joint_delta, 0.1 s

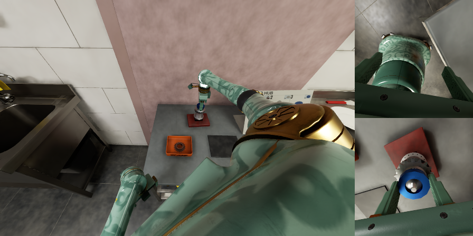R joints 37 58 -27 58 94 -103 159, 430 -593 161, 0 0 -100, 64 -77 0, 51. L joints 15 -2 -55 91 51 -122 98, 284 -28 44, 0 0 -100, 0 -100 0, 110. Torso joints 439. Base. Camera 94 -55 696, 50 -47 -73, -69 -73 0

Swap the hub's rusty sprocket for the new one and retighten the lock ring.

R501501500501501497501512 B500500500
